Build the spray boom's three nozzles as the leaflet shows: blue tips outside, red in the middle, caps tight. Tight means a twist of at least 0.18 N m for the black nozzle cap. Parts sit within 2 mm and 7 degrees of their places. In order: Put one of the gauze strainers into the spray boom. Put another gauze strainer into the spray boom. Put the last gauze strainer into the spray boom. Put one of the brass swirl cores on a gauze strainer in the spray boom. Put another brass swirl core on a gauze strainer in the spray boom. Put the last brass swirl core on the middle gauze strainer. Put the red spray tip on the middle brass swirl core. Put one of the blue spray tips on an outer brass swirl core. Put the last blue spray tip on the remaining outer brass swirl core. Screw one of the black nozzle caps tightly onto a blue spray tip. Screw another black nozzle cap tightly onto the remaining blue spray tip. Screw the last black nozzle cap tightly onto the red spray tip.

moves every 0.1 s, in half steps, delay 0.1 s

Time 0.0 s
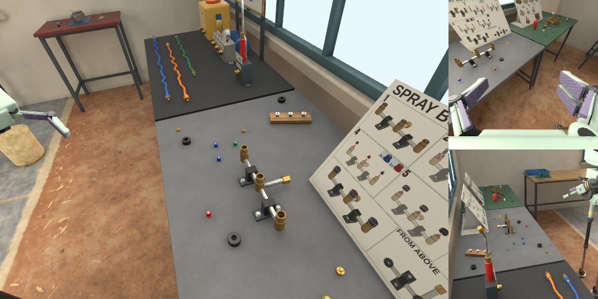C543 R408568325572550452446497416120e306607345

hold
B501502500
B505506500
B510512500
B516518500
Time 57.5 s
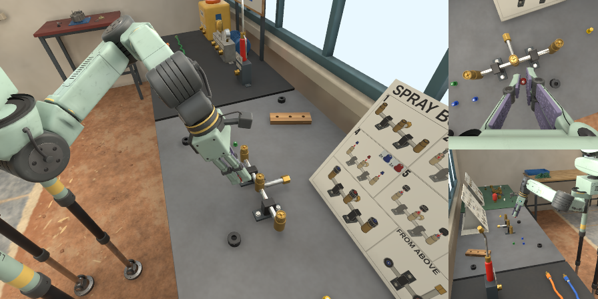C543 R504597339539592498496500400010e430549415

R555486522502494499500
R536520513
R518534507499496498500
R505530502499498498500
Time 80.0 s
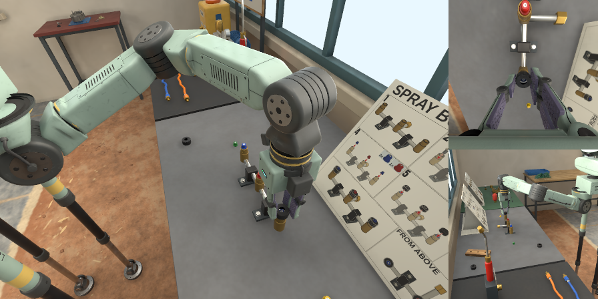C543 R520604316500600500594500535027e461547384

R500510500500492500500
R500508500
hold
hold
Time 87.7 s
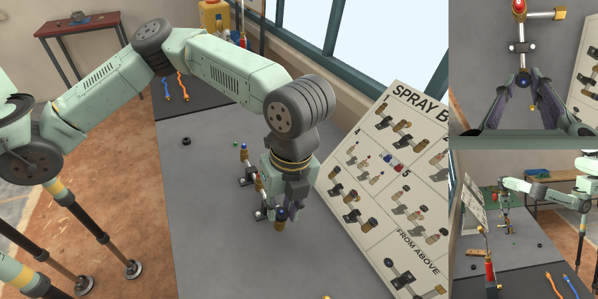C543 R520606316500600500600500506028e461548384

R500500500500612500500
R500500500500610500500
R500500500500612500500
R500500500500612500500
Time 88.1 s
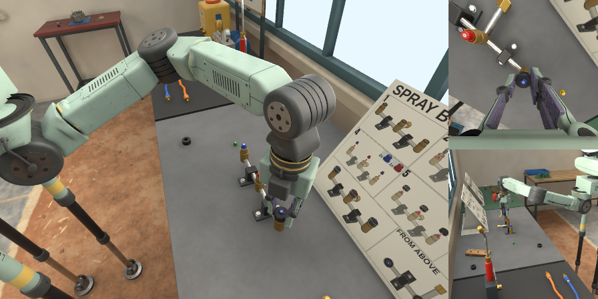C543 R520606316500600500573500432027e462552385

R498500501500614500500
R498500501500612500500e508528503
R498500501500612500500
R498500501501614502500
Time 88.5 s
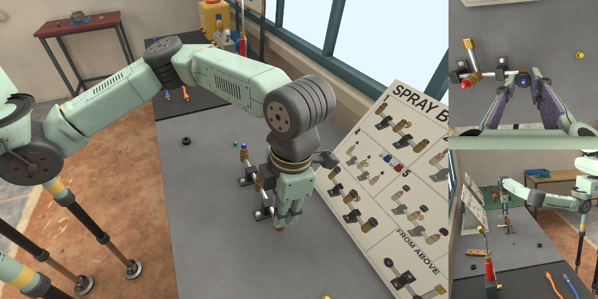C543 R521606316501600500501500400027e463558385

R498500501501614502500
R498500501501612502500
R496500502500610500500
R497500503500614500500
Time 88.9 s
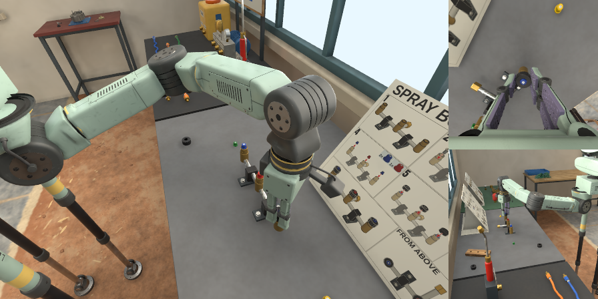C543 R521606316500600500427500432027e464561385

R497500503501612502500
R499500503501610502500e496492502
R499500503500610500500
R499500503502612499500
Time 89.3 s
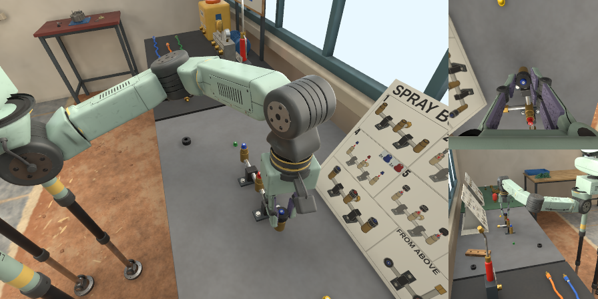C543 R520606315500600499400500507027e464562385

R499500503502612499500
R499500503500612500500e498494501
R500500504500612500500e497484499
R500500504502614499500
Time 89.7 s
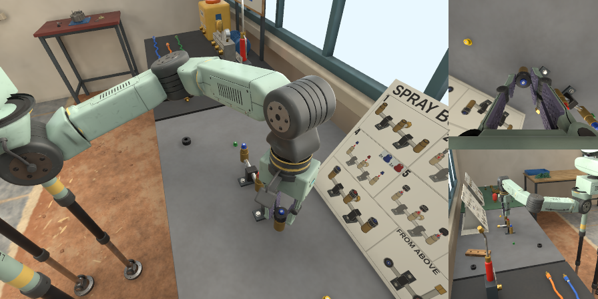C543 R520606316500600499436500577027e465561385

R502500504502614499500
R501500502500614500500
R501500502500612500500
R501500502500610500500
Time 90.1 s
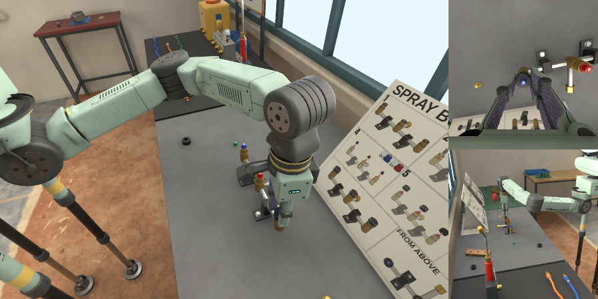C543 R520606316500600500514500599027e465564385

R501500502500604500500
R501500502500566500500
R501500502500526500500
hold
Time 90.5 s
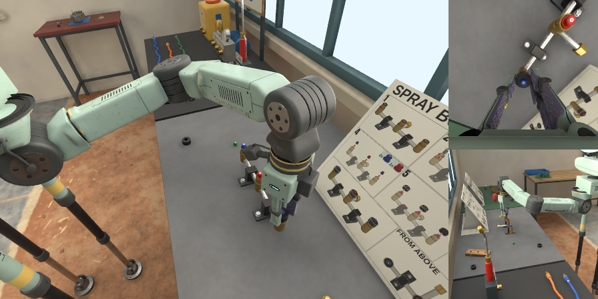C543 R520607316500600500567500574027e466565385

hold
R501500502500492500510
R501500502500478500500
R501500502500442500500
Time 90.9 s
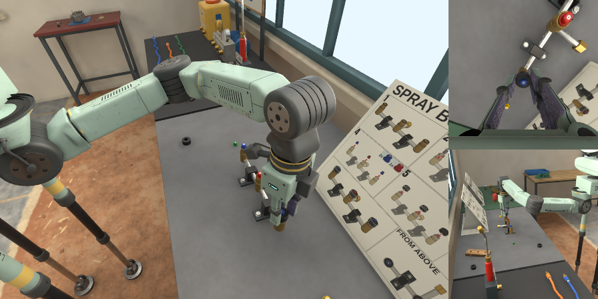C543 R520607316500600500565500576029e465565385

R499500498500408500500e494470501
R499500498500388500500e489454500
R500498500500388500500
R501500502500386500500
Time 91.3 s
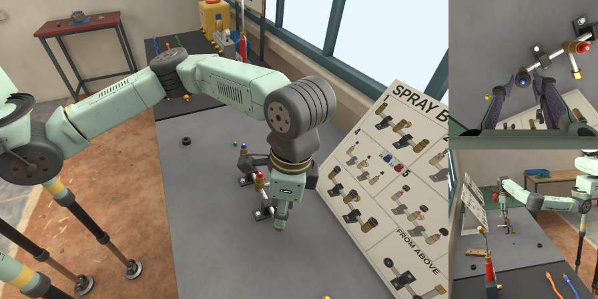C543 R520607316500600500504500600037e464558385

R500500500500390500500
R500500500500390500500
R500500500500388500500e497490499
R500500500500388500500
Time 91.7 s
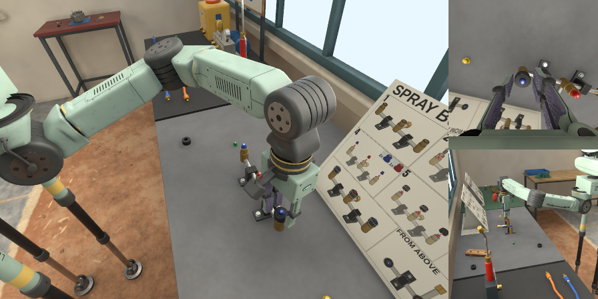C543 R520607316500600500431500572037e463555385

R500500500500386500500
R500498500500386500500
R500498500500386500500
R500500500500388500500
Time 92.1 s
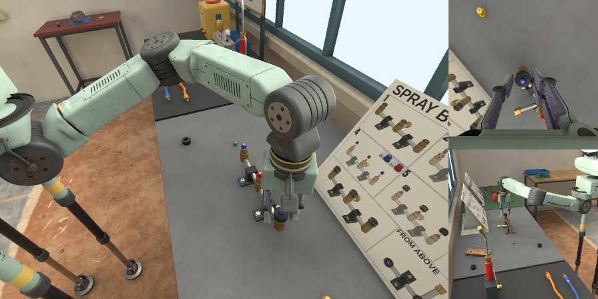C543 R520606316500600500400500498037e462551384

R500500500500388500500e496488500
R500500500500390500500
R500500500500390500500e503508501
R500500500502386499500
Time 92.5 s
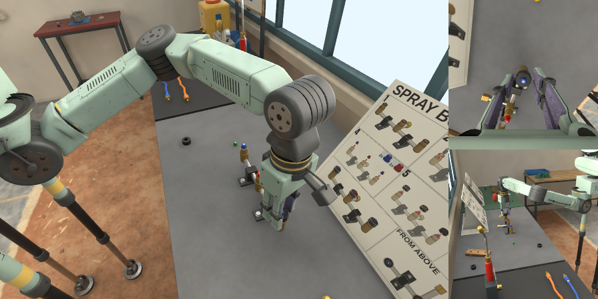C543 R520606316500600500433500426037e461549384

R500502500500388500500e500502500
R499500498500388500500e503508501
R500500500500388500500
R500500500500388500500e499494498
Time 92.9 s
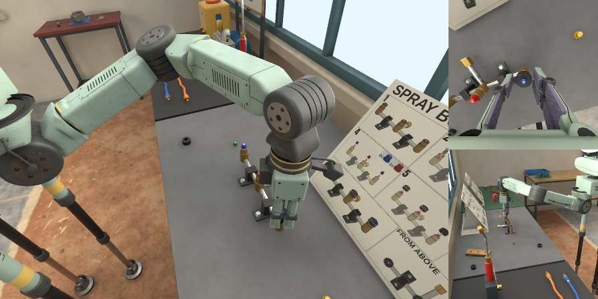C543 R520607316500600500509500400037e461549384

R500500500500390500500e503506501
R500500500500388500500
R500500500500388500500e499494498
R500498500500388500500e503506501
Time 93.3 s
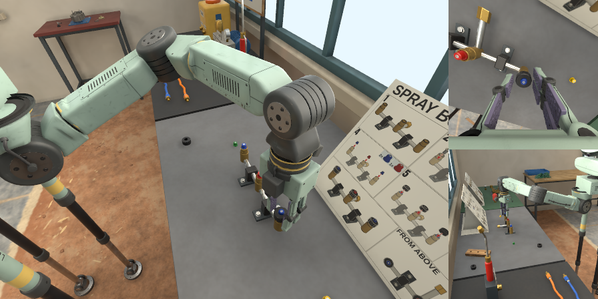C543 R520607316500600500579500438037e461549384

R500500500500388500500
R500502500500386500500
R500500500500394500500
R500498500500434500500
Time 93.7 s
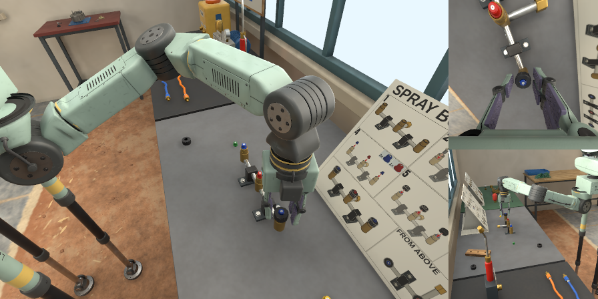C543 R520607316500600500599500515037e460546384

R500500500500474500500
hold
hold
R500500500500508500463
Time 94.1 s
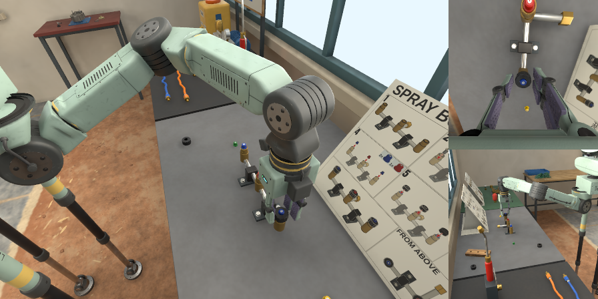C543 R520607316500600500594500535037e460545383

R500500500500522500500
R500500500500558500500e508522503
R500500500500592500500
R500500500500610500500
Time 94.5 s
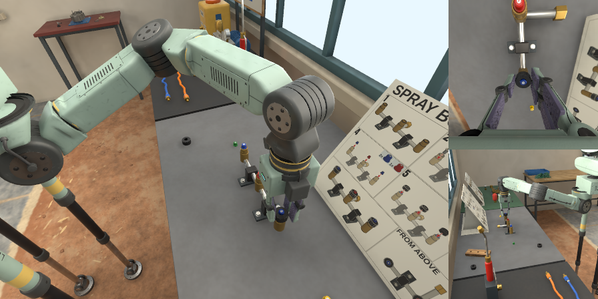C543 R520607316500600500600500506028e461549384

R500500500500612500500
R500500500500612500500
R500500500500612500500
R500500500500614500500
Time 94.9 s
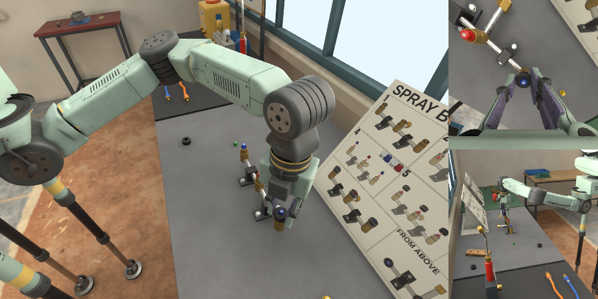C543 R520607316500600500573500432027e462554385

R498500501500614500500
R497500499500614500500
R498500501500612500500
R498500501500614500500
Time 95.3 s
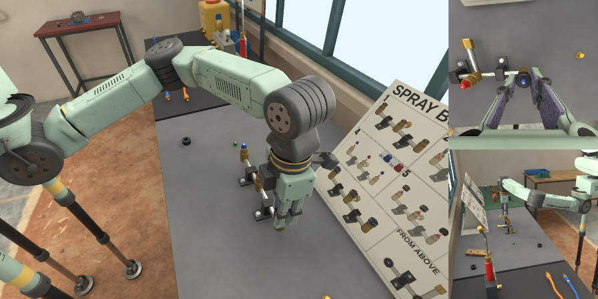C543 R521607316500600500501500400027e463558385

R498500501500612500500
R498500501501612502500
R496500502501612502500e506522499
R496500502500614500500
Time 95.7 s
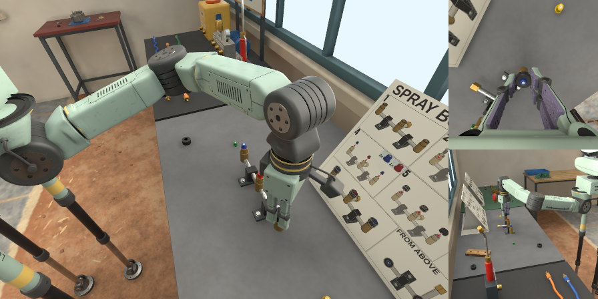C543 R521607316500600500427500432027e465562385

R497500503500612500500e500498500
R497500503500610500500e496488502
R499500503502612499500
R499500503502612499500
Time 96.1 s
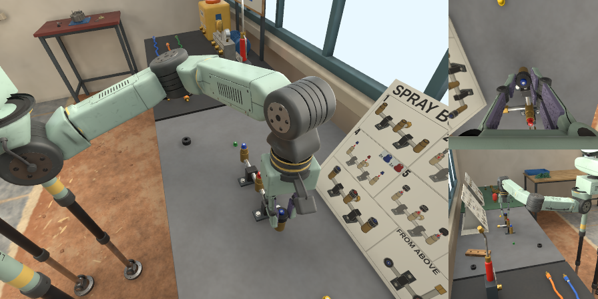C543 R520607315500600499400500506027e465562385

R499500503500614500500
R500500504500612500500e496488502
R500500504500614500500
R500500504502610499500
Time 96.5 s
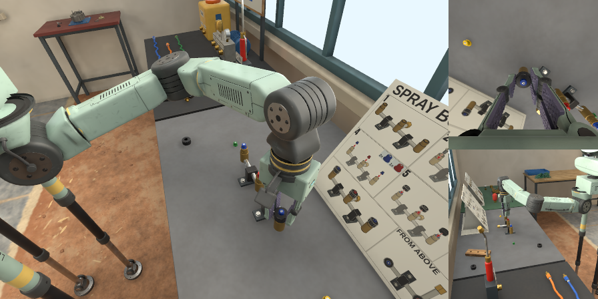C543 R520607315500600500437500578027e465562385

R502500504502612499500
R502500504500614500500
R502500504500612500500
R501500502500614500500
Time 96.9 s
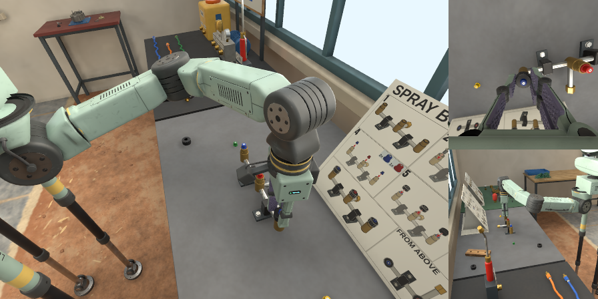C543 R520607316500600500514500599027e465565385

R501500502500604500500
R501500502500566500500
R501500502500524500500
hold
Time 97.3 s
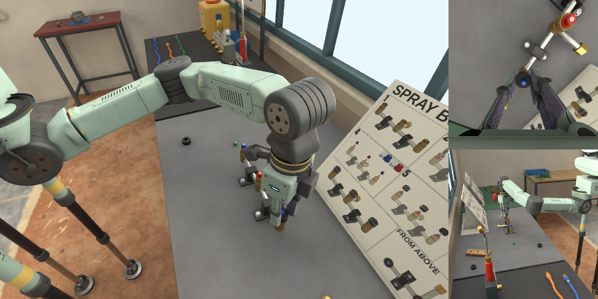C543 R520607316500600500567500574027e466566385

hold
R501500502500492500510
R501500502500478500500
R501500502500442500500
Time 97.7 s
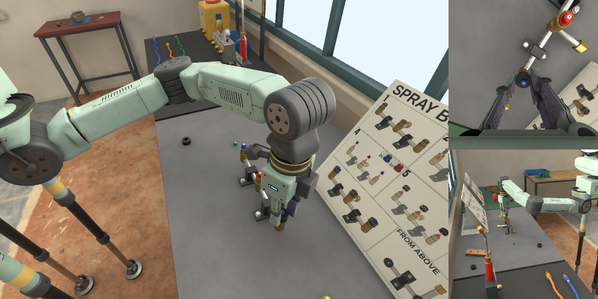C543 R520607316500600500565500576030e466566385

R500500500500408500500e494470501
R500500500500392500500e488456503
R500498500499390498500
R500500500500386500500
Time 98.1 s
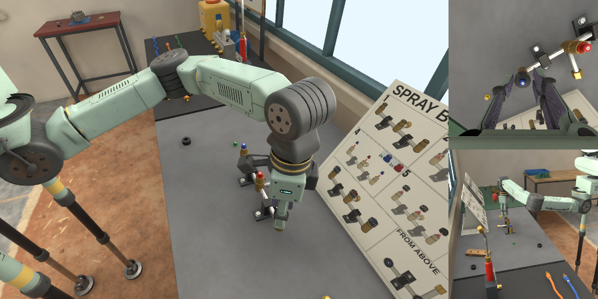C543 R520607316500600500506500600037e464559385

R499500498500386500500
R499500498500386500500
R500500500500388500500
R501500502500388500500e497490499
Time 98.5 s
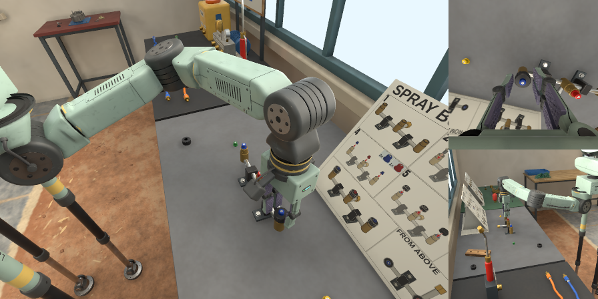C543 R520607316500600500430500572037e463555385

R500500500500390500500
R500500500499388498500
R500498500500390500500
R500498500500388500500
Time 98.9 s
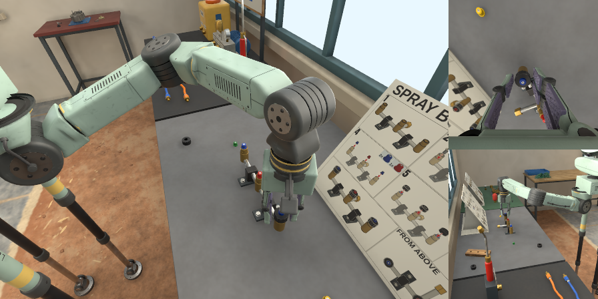C543 R520607316500600500400500498037e462552385

R502500499500388500500
R500500500500386500500e495486498
R500500500500390500500e501506502
R500500500500388500500e503510503
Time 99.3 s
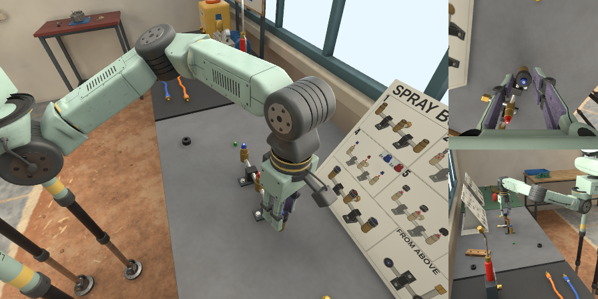C543 R520607316500600500433500426037e461549384

R500500500500388500500
R500500500500388500500e501504502
R500500500500386500500e501506502
R500500500500388500500
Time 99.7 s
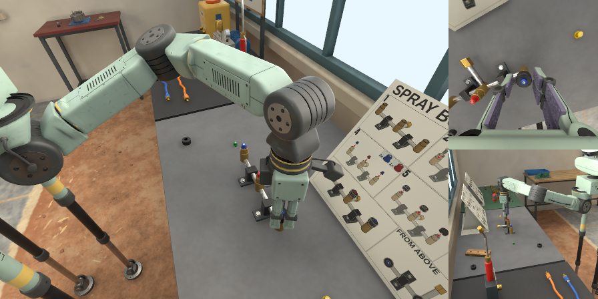C543 R520607316500600500509500400037e461550385

R500500500502388499500e500502500
R499498498500390500500
R500502500500390500500e499494498
R501500502500388500500e503506501
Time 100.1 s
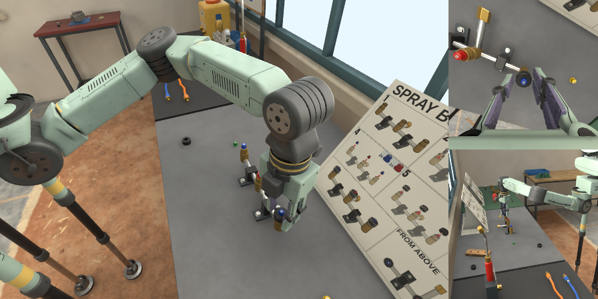C543 R520607316500600500578500438037e461549384

R499500498500388500500
R500500500500388500500
R500500500500396500500e494482496
R500498500500432500500
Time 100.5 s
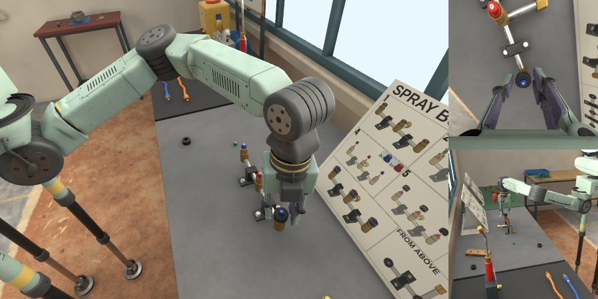C543 R520607316500600500599500514037e460547384

hold
R500500500500496500500
hold
hold
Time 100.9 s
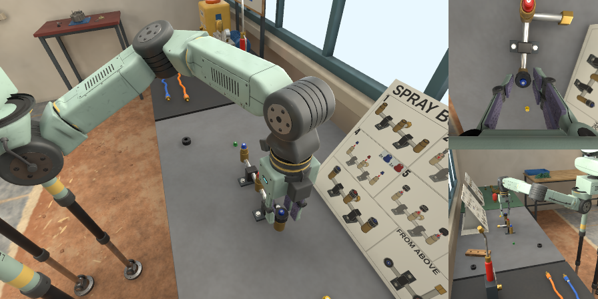C543 R520607316500600500594500534037e460547384

R500500500500508500463
R500500500500522500500
R500500500500554500500
R500500500500584500500
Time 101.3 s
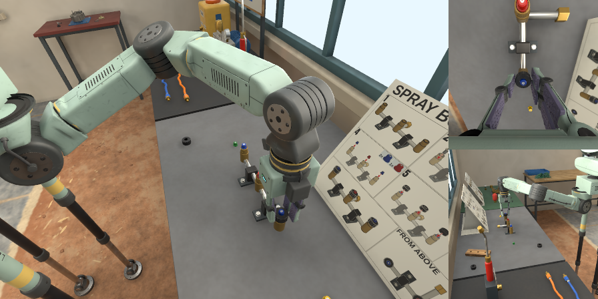C543 R520607316500600500599500516028e461548384

R500500500500600500500
R500500500500604500500
R500500500500606500500
R500500500500602500500
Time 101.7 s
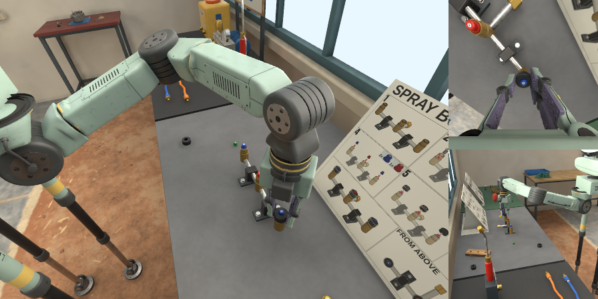C543 R520607316500600500583500445027e462552385

R500500500500604500500
R500500500500604500500
R498500501500606500500
R498500501500600500500
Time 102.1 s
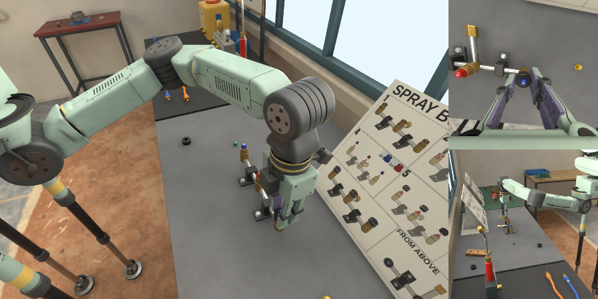C543 R520607316500600500523500403027e463556385

R498500501500578500500e505520502
R498500501500554500500
R498500501501530502500
hold
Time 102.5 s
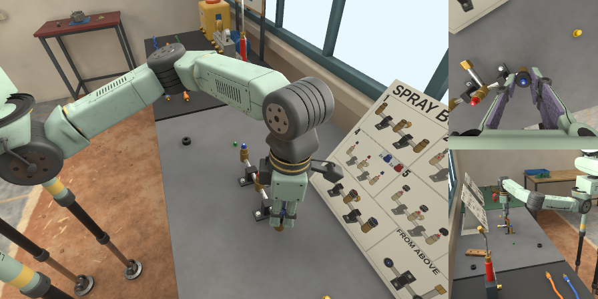C543 R520607316500600500481500402027e464559385

hold
hold
R500500500500500500500
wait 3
R500500500500500500515
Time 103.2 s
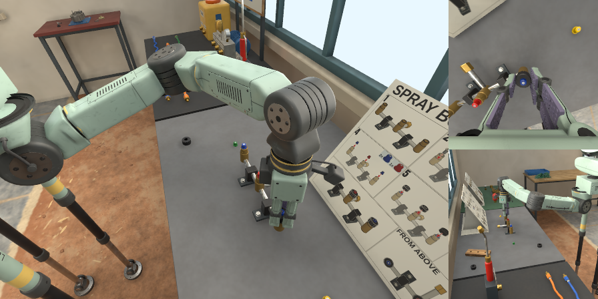C543 R520607316500600500480500402027e464559385

hold
hold
hold
hold
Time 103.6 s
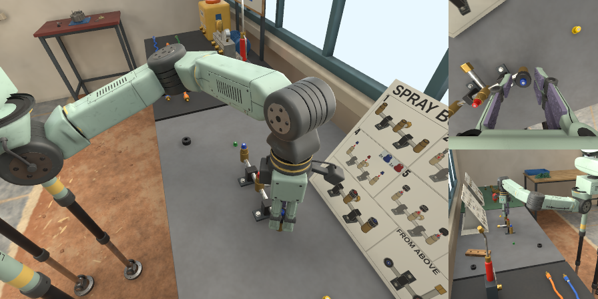C543 R520607316500600500480500402042e464559385

hold
R498478501500496500500
R495454504500492500500
R486432519500480500500
R475428537500466500500
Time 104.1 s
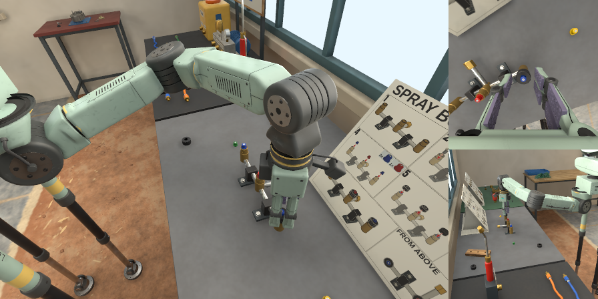C543 R520601316500600500484500401042e462555386

R456452560500460500500
R442486577501460502500
R436510589501460502500
R435518587498460501500
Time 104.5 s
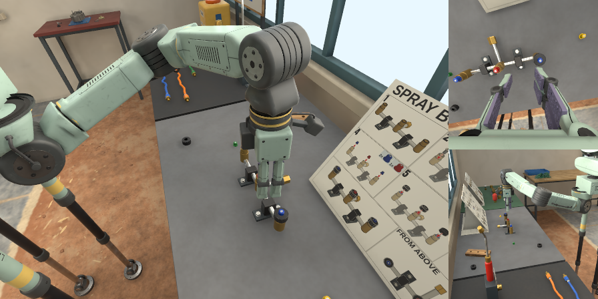C543 R510593330501600500513500401042e450550400

R435522587498460501500
R434524590501460502500e418512573
R436524584501462502500
R435526587501460502500
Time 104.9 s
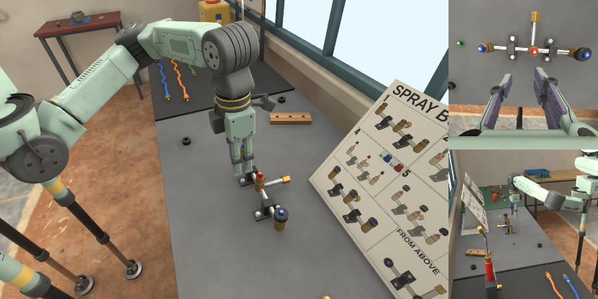C543 R496597348501600500541499409042e432552415

R435522587499460503500
R435522587499460503500
R436524589501460502500
R437524586501460502500
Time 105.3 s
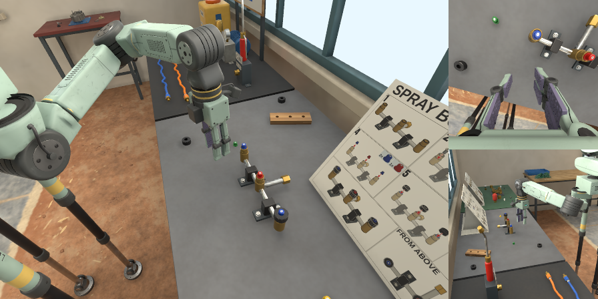C543 R482602366501600499565499424042e410555425

R437522586501460502500e396520527
R437522586501460502500
R437526586501460502500
R436528584501462502500
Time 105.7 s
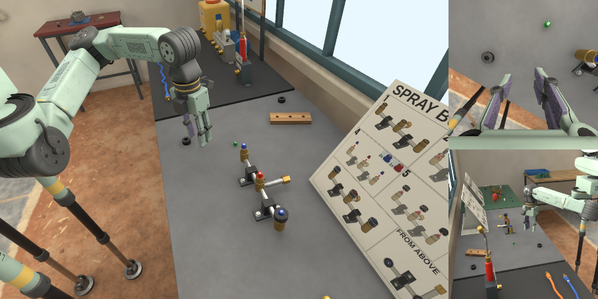C543 R469607384501600500585499447042e388559430

R445530574501464502500
R457532558501470502500
R475534533501482502500
R490532513500490500500
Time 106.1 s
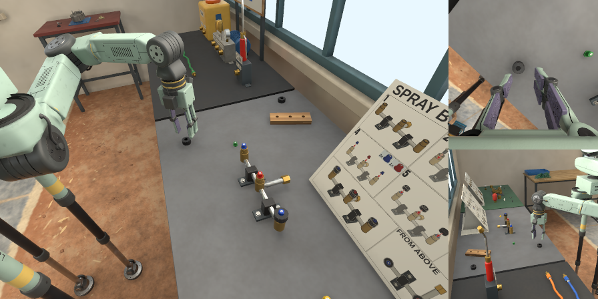C543 R458614399500600500595500469042e373563429

R499520503
hold
R500500500
hold
